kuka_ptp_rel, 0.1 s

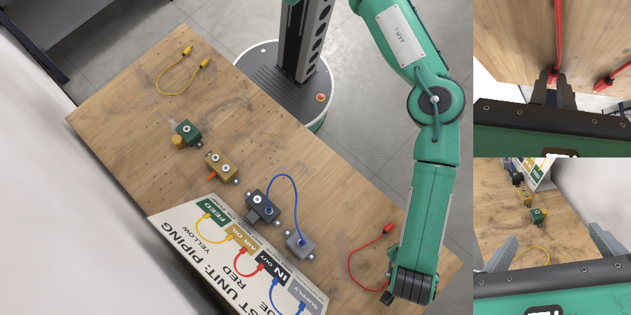R joints 54 39 -25 139 -110 82 -3, 479 -97 1181, 53 70 -48, 84 -37 39, 110. L joints 89 67 -122 37 -83 97 144, 417 833 878, -55 4 -84, -7 -100 -1, 15. Torso joints 621. Base. Camera 734 588 1797, -18 -28 -94, -72 69 -7

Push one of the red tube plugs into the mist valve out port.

L: PTP_REL {A1 1.45, A2 0.03, A3 -1.65, A4 0.45, A5 0.56, A6 0.15, A7 0.13}
L: GRIP(0.0)
